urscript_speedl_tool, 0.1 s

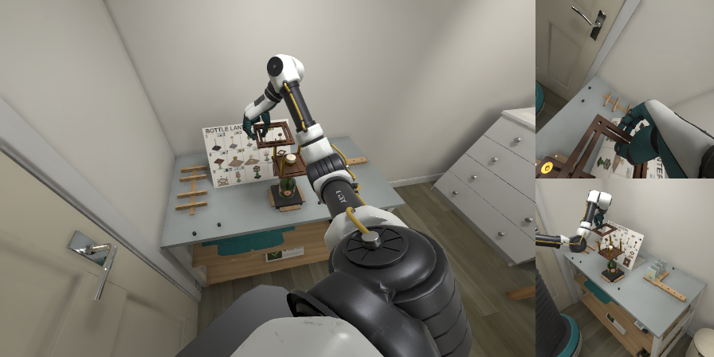R -30 389 575, 3 100 6, -99 4 -16, 18, tips 14 29 125, 24 63 126, 6 63 125, -10 42 56, -22 42 51. Base. Head -41 46. Camera 1476, 1 73 68, 100 -1 0

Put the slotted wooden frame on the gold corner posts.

speedl(in_tool([0.056, -0.176, 0.056, -0.07, 0.13, -0.13]), a=5)
rq_move(245)
set_thumb([0.000, 0.000, 0.000])
set_index([0.000, 0.000, 0.000])
set_middle([0.000, 0.000, 0.000])
set_ring([0.000, 0.000, 0.000])
set_little([0.000, 0.000, 0.000])
set_base([0.000, 0.000, 0.00])
set_head([0.00, 0.00])
